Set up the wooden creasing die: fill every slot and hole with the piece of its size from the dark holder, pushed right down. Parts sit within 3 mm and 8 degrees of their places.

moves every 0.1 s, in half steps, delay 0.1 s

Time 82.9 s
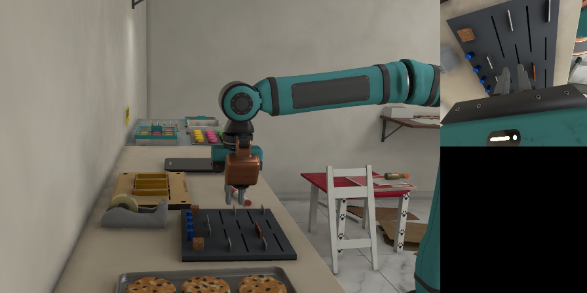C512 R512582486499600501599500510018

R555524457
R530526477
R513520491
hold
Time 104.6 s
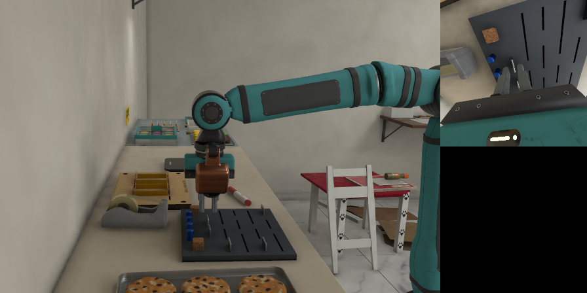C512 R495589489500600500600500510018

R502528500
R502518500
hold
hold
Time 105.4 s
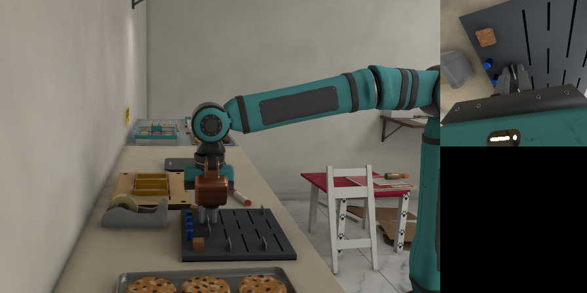C512 R495594489500600500600500509017

hold
R502492500
R504480500
R502456504
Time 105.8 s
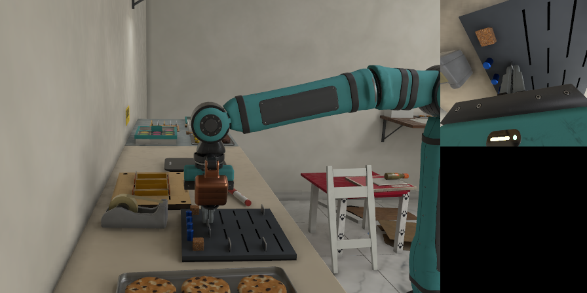C512 R495594489500600500600500509002

R499428510
R489418535
R476428572500498500500
R464450609
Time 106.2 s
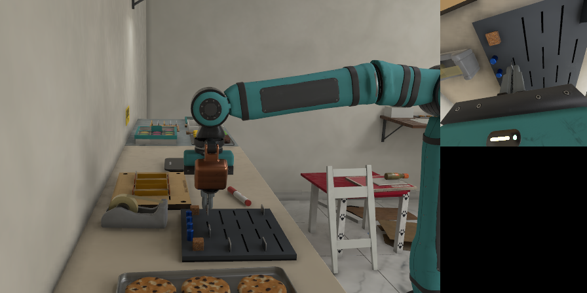C512 R494584492500600500600500509002

R456472635
R454486644502498500500
R452494648
R451498650
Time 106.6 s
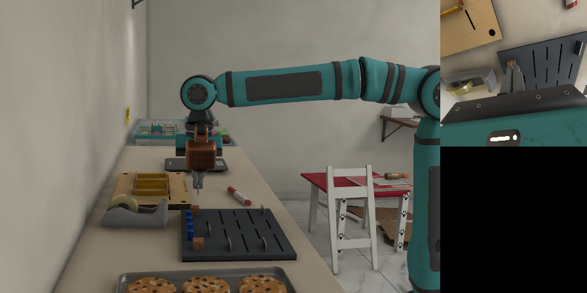C512 R487580511500600499599500510002

R450498650502498500500
R450498650
R450498648
R452498648502498502500
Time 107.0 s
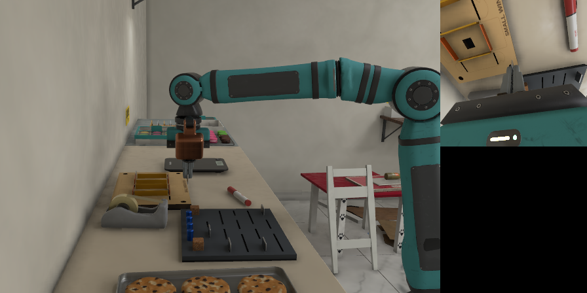C512 R479580534500600500599500511002

R451498648
R451498649
R450496649502498500500
R450498647
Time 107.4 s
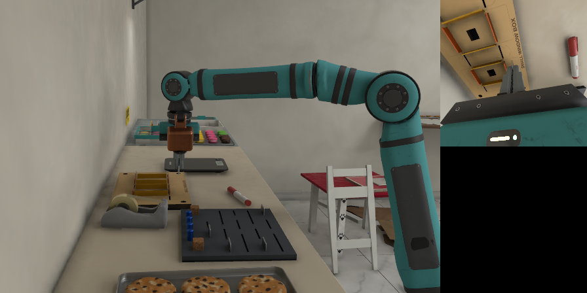C512 R471580557500600500599500512002

R453500643
R458508632502498500500
R464518610
R474526579
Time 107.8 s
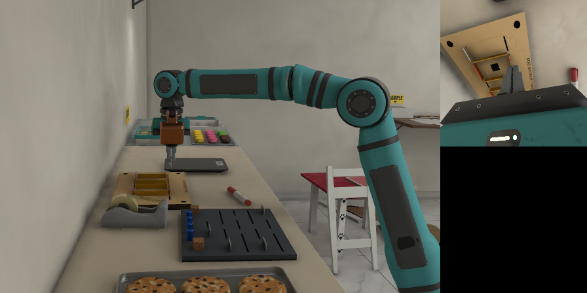C512 R464581579500600500599500513002

R486530547
R495526522
hold
hold
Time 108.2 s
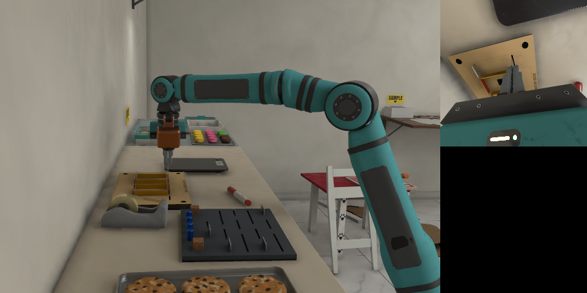C512 R461585587500600500599500513002

hold
hold
hold
R502506500500498500500
R502514500
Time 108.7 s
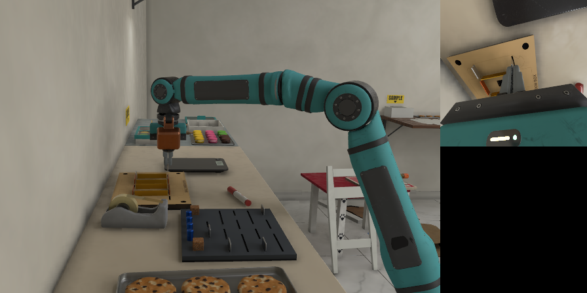C512 R461586587500600501599500513002

R502524500
R502528498
R504530499
R504530499
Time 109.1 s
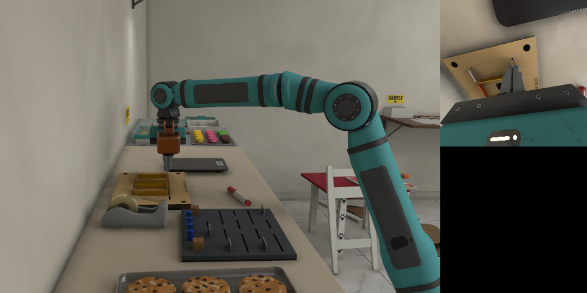C512 R461590587500600500599500514002

R502530500
R502530500
R502536500
R502538500
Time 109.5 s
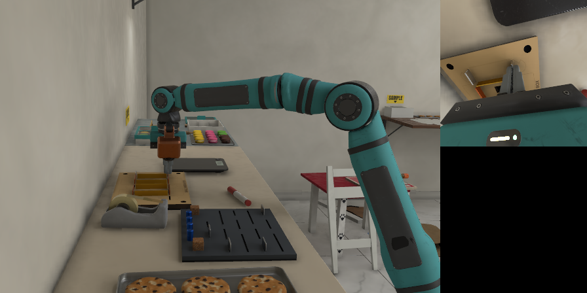C512 R461593587500600501599500514002

R502534500
R502530500
R502514500
R502498500
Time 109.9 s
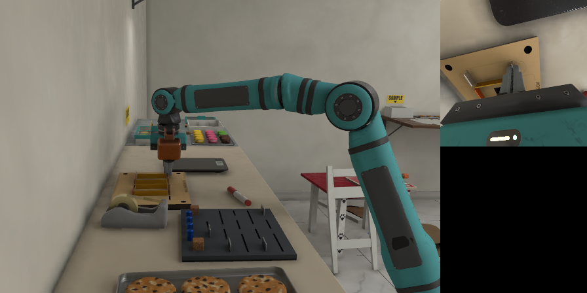C512 R461594587499600501599501514002

R502494500
hold
hold
hold
R502494500500500502516
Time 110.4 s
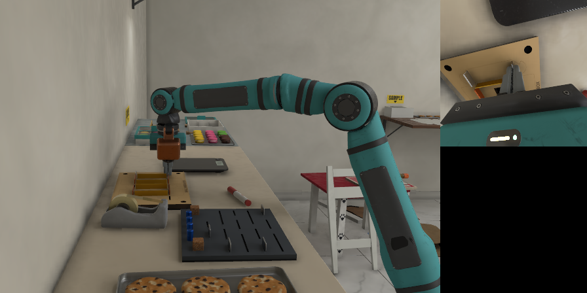C512 R461594587500600501599499514002

hold
hold
hold
R502494498
R504486499
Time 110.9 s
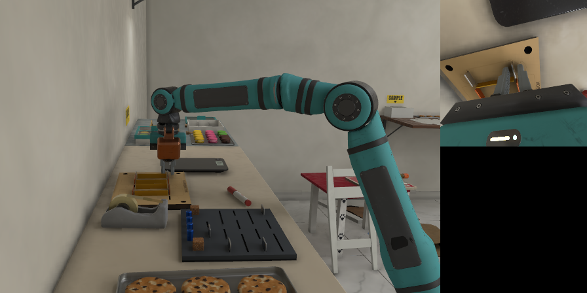C512 R461594587500600500599500514018

R505472497
R512448490
R523430477
R548434448
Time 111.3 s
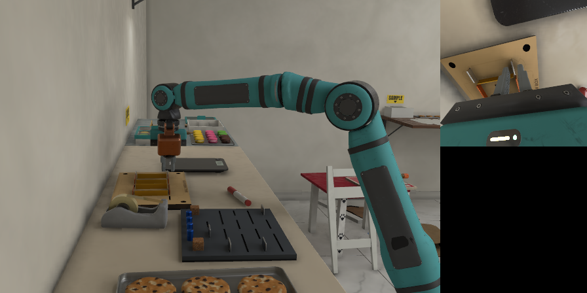C512 R461589587500600500599500514018

R574450421500502500500
R591472400
R600486391
R602494387
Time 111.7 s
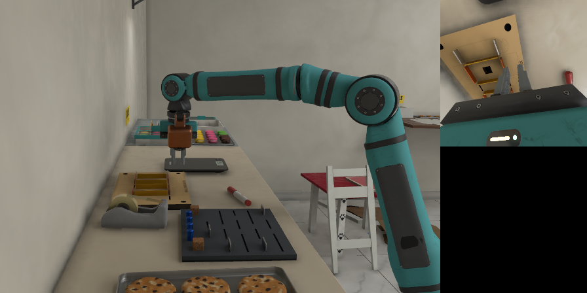C512 R471582575500600501599500513018

R604496387498502500500
R604496385
R606498385
R605498386500502500500
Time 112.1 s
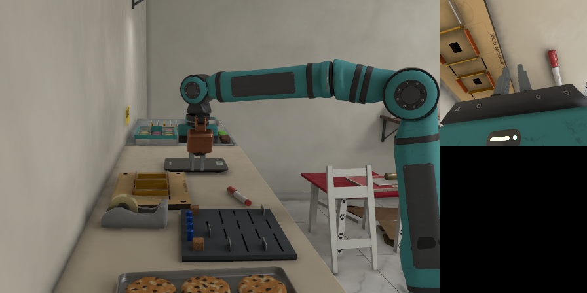C512 R487582558500600500599500512018

R605498386
R605498386500502500500
R604498386498502500500
R604498385498502500500
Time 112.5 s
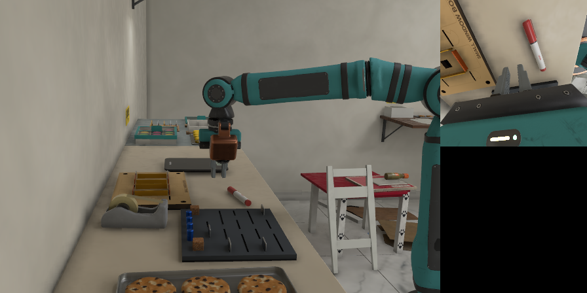C512 R503582540499600501599500511018

R603498387498502500500
R603498389
R598500394498502500500
R586508407
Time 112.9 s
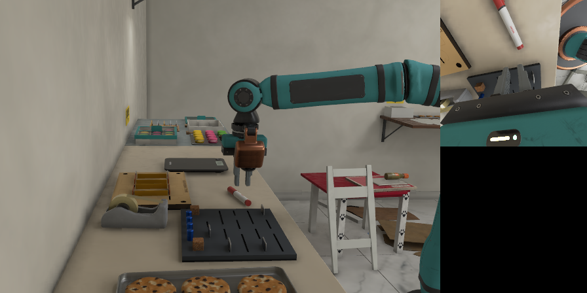C512 R518582523499600501599500510018

R570518425498502500500
R545524450
R525526472
R511518489
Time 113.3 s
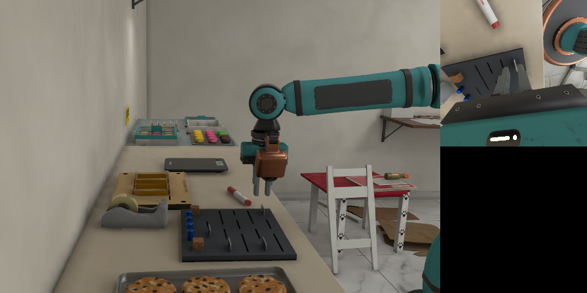C512 R528585511499600500600501509018

hold
hold
hold
hold
R502512500
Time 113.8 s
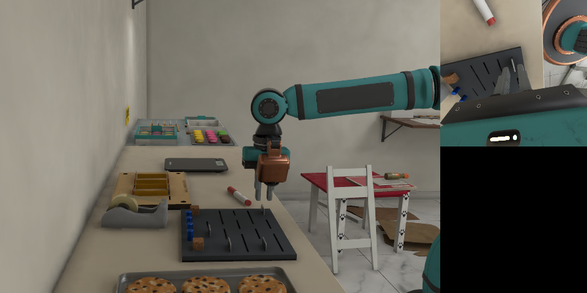C512 R529587511500600500600500509018

R502526500
R502536500
R502538502
R502530502
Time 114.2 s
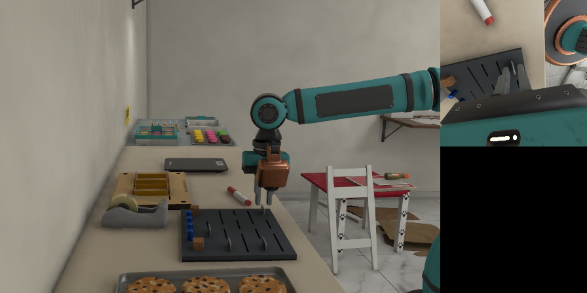C512 R529591511500600500600500509018

R502520500
hold
hold
hold
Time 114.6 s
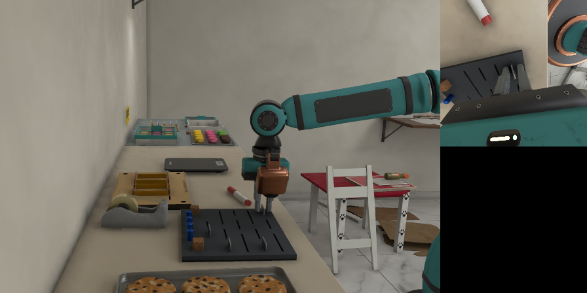C512 R529594511500600500600500509018

R502498500500500500482
hold
hold
hold
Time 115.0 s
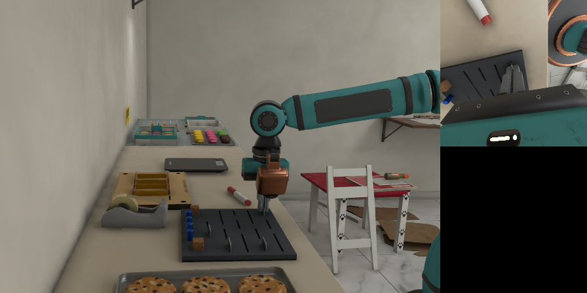C512 R529594511500600500600500509002

R502496500
R502486500
R502472502
R496446504
R485424509
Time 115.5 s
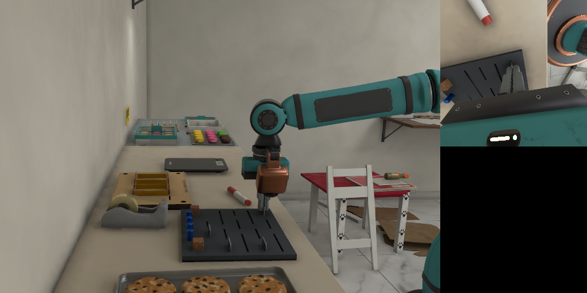C512 R529593511500600500600500509002

R454422524
R420436543
R390460558
R373478566500498500500
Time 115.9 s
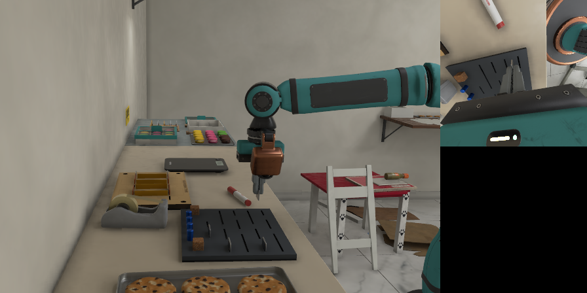C512 R524582513500600500600500509002

R369490570502498500500
R367496570
R366498571502498500500
R366498571
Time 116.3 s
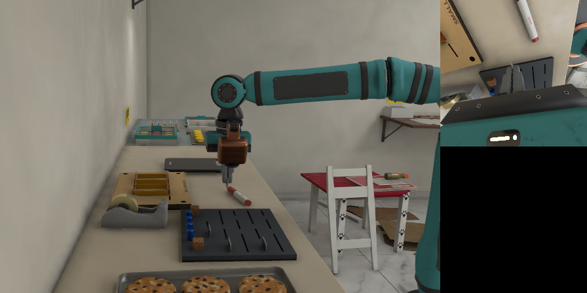C512 R504580524500600500599500510002

R366498570
R366498570500498502500
R366498568
R366498568
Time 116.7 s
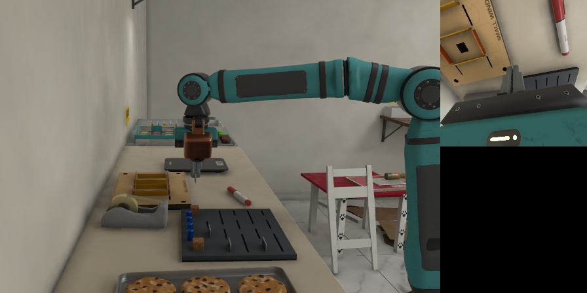C512 R483580535501600500599499511002

R367498569502498500500
R367498569
R369500567502496500500
R375504564
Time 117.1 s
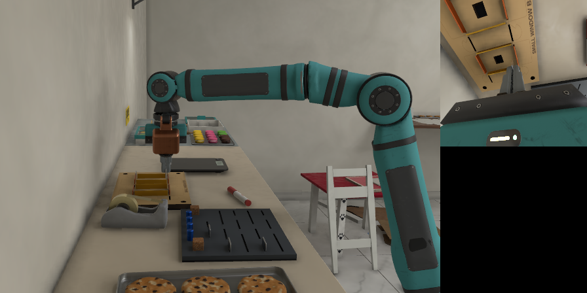C512 R462580545501600500599499512002

R392514555500498502500
R416524543
R446528527
R472526514
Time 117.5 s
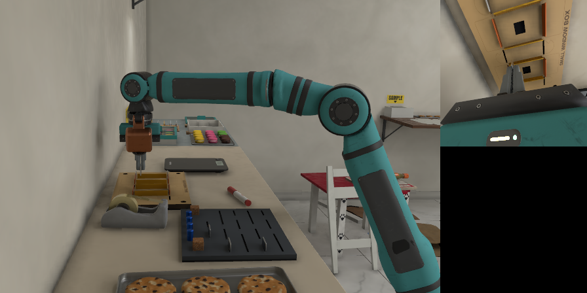C512 R443582555501600500599499513002

R491518505
hold
hold
hold
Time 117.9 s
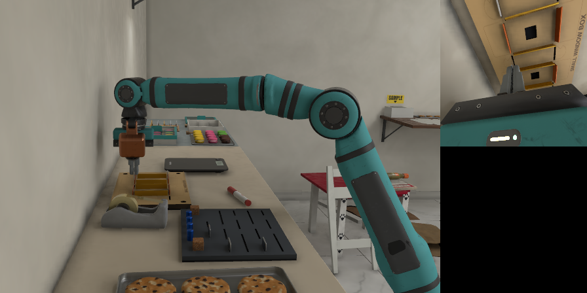C512 R440586557500600500599500513002

hold
R502508498
R502520498
R502528498
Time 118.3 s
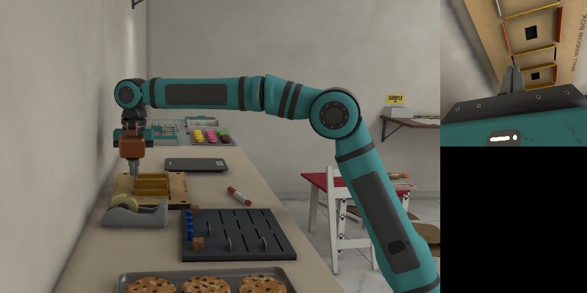C512 R440586557500600500599500513002

R502530498
R502530498
R504530499
R502530498
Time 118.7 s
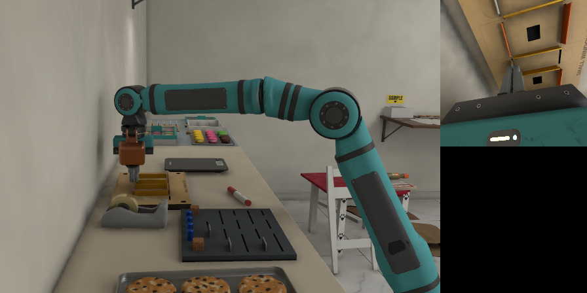C512 R440592556500600500599500513002

R502528498
R502534498
R502538500
R502534500
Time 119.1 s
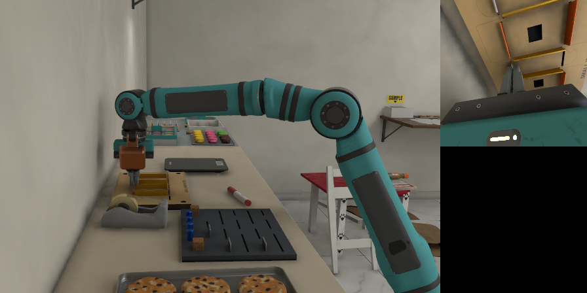C512 R440594556499600500599501513002

R502526498
R502512498
R502498498
R502494498
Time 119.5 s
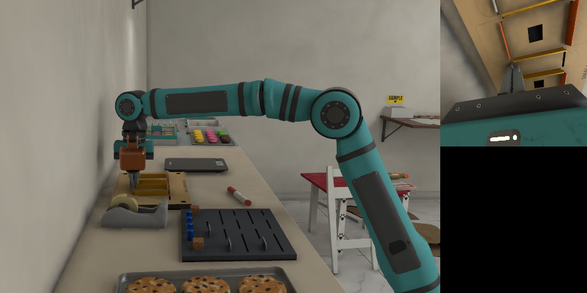C512 R440595556499600500599501513002

hold
hold
hold
R502494498500498500516
hold
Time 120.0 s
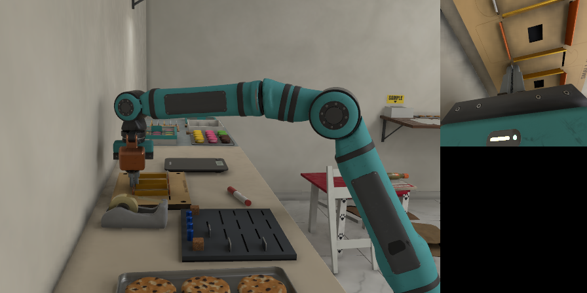C512 R440595556500600500599500513002

hold
hold
R504494501
R504484501
R504468499
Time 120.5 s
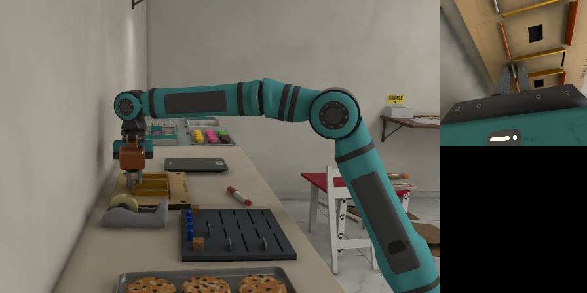C512 R440594556501600500599499514018

R505440495
R510414487
R528406460500502502500
R551412428
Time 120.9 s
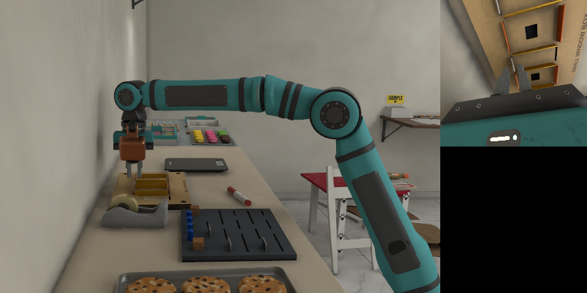C512 R440586556501600500599499514018

R573438399
R585462382500502500500
R590482375
R592492371
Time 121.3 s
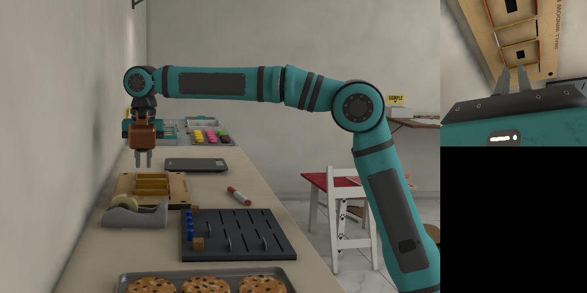C512 R450576541500600500599500513018

R594496369500502500500
R593496369
R593496369
R592496370498502500500
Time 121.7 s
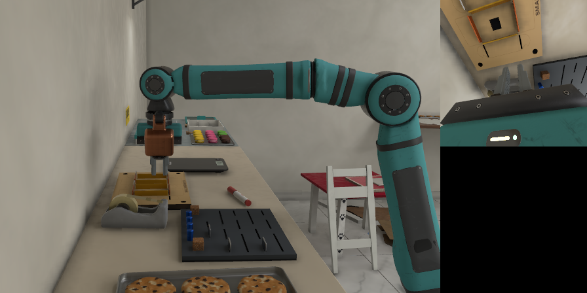C512 R464576521500600501599500512018

R594498368
R594498370498502500500
R594498368
R591500369498502500500
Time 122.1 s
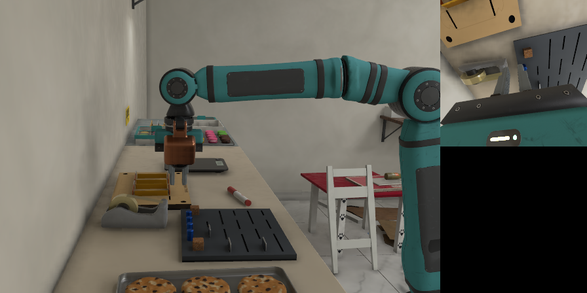C512 R478576501500600500599500511018

R591506371
R586518379498502500500
R571538401
R552552429500502500500
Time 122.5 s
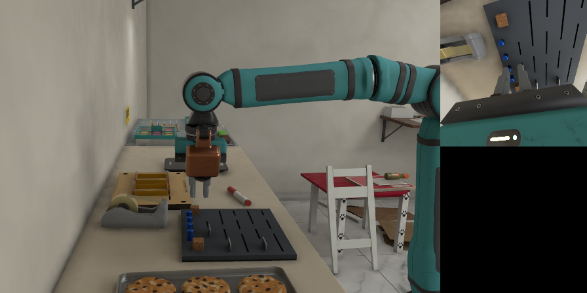C512 R491578481500600500599500510018

R528554459
R516544481
R507528493
hold
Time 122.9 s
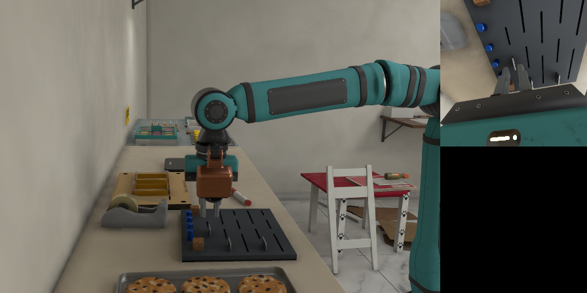C512 R496586474500600501600500509018

R502504500
hold
hold
hold
R502512500
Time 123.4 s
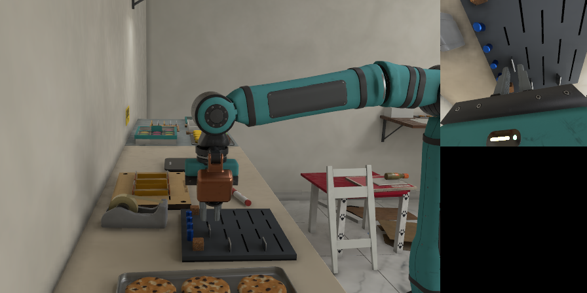C512 R496587474500600500600500509018

R502524502
R502534502
R502536502
R502528500
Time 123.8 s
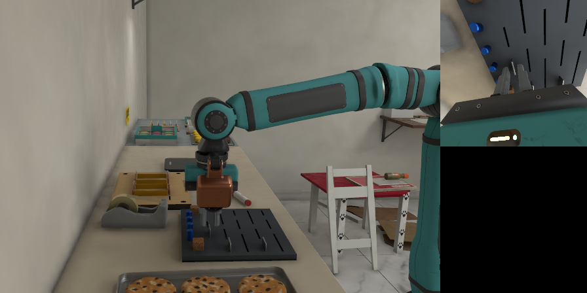C512 R496591474500600500600500509018

R502518500
R502510500
hold
hold
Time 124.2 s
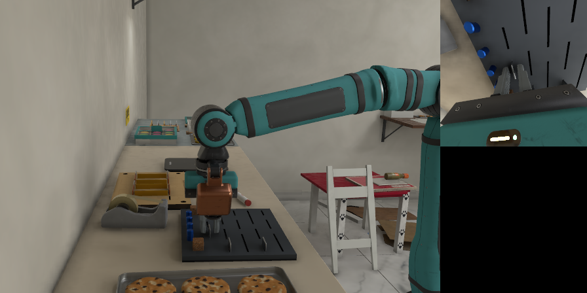C512 R496594475500600500600500509018

R502498500498500500482
hold
hold
R502496500500500500500
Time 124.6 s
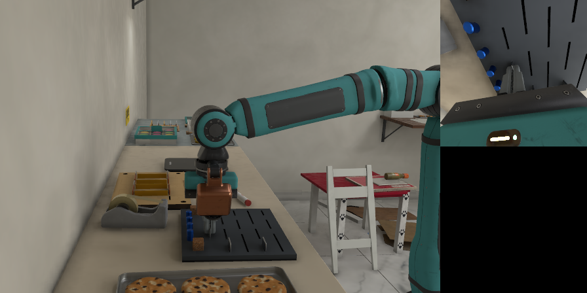C512 R496595475500600500600500509002

hold
R502486498
R502470500
R499442506
R496422520
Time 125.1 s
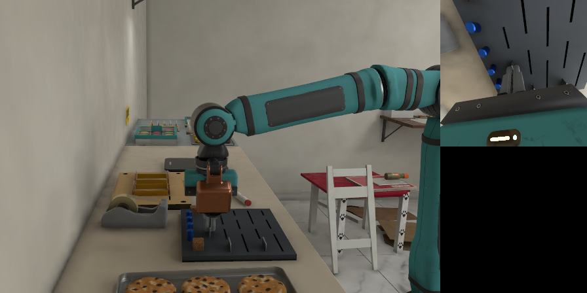C512 R496592474500600500600500509002

R481422554
R469438592
R456460622500498500500
R451478638
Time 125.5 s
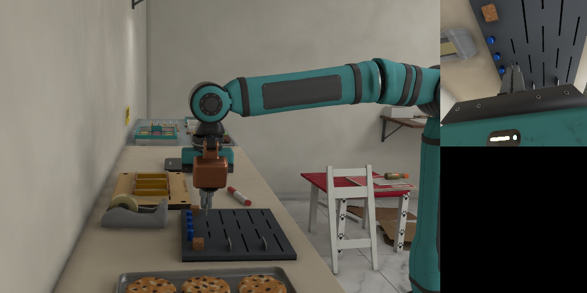C512 R493582483500600499600500509002

R450490644502498500500
R447496645502498500500
R447498647
R446498649502498500500
